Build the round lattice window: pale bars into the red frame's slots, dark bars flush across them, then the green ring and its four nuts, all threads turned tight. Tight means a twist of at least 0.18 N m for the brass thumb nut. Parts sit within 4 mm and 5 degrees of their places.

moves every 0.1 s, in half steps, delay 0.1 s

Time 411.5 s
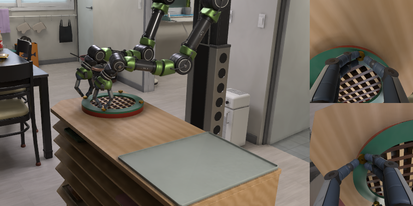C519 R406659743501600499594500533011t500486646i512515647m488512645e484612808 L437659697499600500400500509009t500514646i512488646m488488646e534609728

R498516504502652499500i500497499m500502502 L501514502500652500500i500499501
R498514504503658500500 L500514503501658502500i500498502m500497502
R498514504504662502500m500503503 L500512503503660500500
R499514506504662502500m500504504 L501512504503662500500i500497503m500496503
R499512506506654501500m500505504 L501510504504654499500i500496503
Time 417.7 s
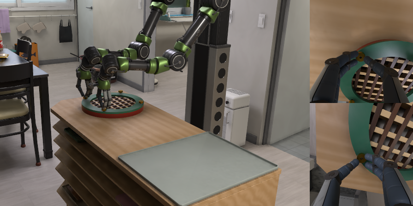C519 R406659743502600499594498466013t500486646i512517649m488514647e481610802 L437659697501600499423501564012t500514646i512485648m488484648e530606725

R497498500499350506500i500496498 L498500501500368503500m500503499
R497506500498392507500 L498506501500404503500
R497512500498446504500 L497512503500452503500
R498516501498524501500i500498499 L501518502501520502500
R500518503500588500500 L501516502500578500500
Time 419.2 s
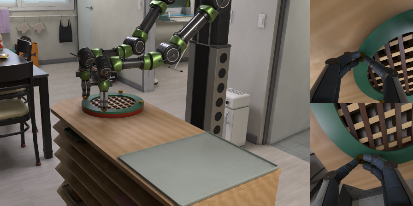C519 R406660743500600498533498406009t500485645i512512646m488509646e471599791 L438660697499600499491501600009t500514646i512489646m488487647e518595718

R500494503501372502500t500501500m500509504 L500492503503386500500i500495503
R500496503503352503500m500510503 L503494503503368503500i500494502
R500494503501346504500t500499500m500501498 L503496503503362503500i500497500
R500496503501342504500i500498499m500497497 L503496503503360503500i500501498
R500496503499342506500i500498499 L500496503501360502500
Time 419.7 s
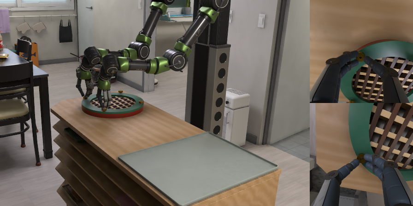C519 R406659743502600499594498465012t500486645i512514647m488516648e481609802 L437659697500600499423501564011t500514646i512484649m488487647e530606725

R498498501499350506500m500498499 L497498500501366502500
R497506500498392507500 L496506501500402503500i500501499
R497514500498446504500m500499500 L498514501501452504500
R500516500498524501500 L503518503500520503500
R501520504500588500500 L503516503500578500500
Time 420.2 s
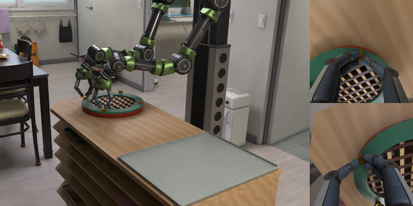C519 R405659743500600499591500541011t500486645i512513646m488514647e484613809 L437659697500600500400500501010t500514646i512487646m488487647e535610729

R501520504502632499500i500501501 L503516503499618498500
R498518504502652499500m500500501 L500514503500636500500i500499501m500497501
R497516503503658500500i500504502 L500514503503642500500m500496502
R498516504503662500500i500505503m500502502 L500512503503644500500i500498502m500495502
R498516504504662502500i500506503 L500512503503644500500
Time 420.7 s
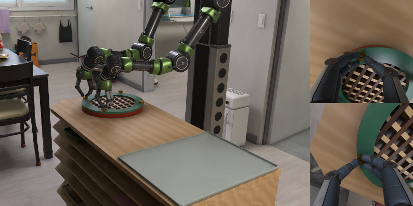C519 R406660743502600498590498456008t500486645i512509645m488511645e478606798 L438660698500600498429502571008t500514646i512488645m488490645e526602722

R499514506504654502500m500504503 L500512503503638500500m500495503
R499506506506614501500t500501500i500508504 L499504506506602501500i500497503m500494503
R499498506506558501500i500509504m500505504 L499496506506552501500
R498496504504480502500i500510504m500506504 L498492504506482501500i500496503m500494503
R500494503501416502500i500510504 L498492504503424500500m500494503
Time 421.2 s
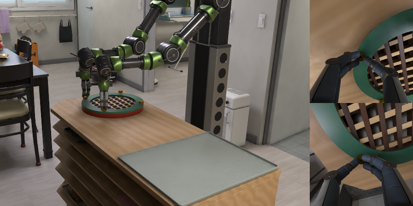C519 R406660743500600498533498406007t500486646i512510646m488510646e471599791 L438659698500600499491501600009t500514646i512488646m488488646e518594718

R501496502501372502500m500507503 L500492503501386502500i500496502
R501496502503352503500m500502500 L503494503501368502500i500498501
R503498503502344506500i500506502m500499498 L503496503503362503500i500501499
R503498503501342504500i500501500m500497498 L501496502503360503500m500502499
R498496501499342506500i500496498 L500496503503360503500i500502498m500504498
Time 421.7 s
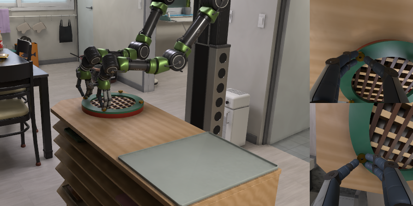C519 R406659743502600499594498466014t500486646i512519649m488514647e481610802 L437659697501600499423501564013t500514646i512486648m488483649e530606725

R497496500499350506500i500494498 L498498501501368504500
R497496500498392507500 L498498501501404504500
R497496500498438504500i500497499 L498498501500444503500
hold
hold
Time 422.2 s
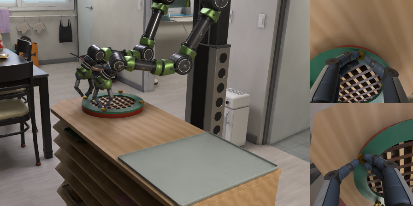C519 R405659743500600500590500543010t500486646i512513647m488513647e484613809 L437658697500600500400500499010t500514646i512487646m488486647e535610730

hold
hold
hold
R501508502 L501508502
R503516500500508500500 L503516500500506500500
R503520503500544500500 L501518502500530500500
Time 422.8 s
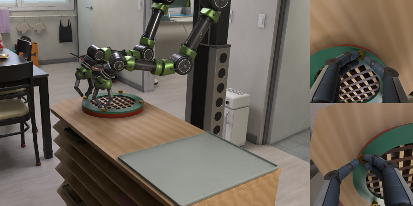C519 R405659743500600499590500544010t500486646i512513647m488513647e484613809 L437659698500600500400500498010t500514646i512487646m488486647e535610730

R503520503500586500500 L501514502500558500500
R501518502502620499500 L501514502500580500500
R498518501502638499500i500503501 L500514500500592500500
R498516501500644500500i500504502m500503502 L499512498501596502500i500499502
R498516501501646502500i500506503 L497512500501596502500
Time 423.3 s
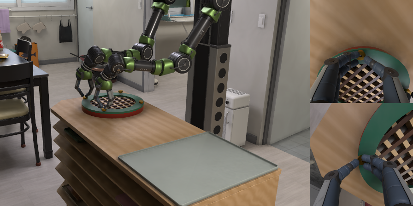C519 R406660743502600498596498473007t500486646i512509645m488511645e480609802 L438660698500600499411500545010t500514646i512488645m488486647e532607726

R498516501503646500500 L497512500503598500500i500499503
R498516501503640500500i500508504m500503503 L497512500503592500500i500499503
R497514503506604501500i500509504 L497512500503568500500
Ri500510504m500504503 L496512501503540500500i500498503
Ri500511504m500505504
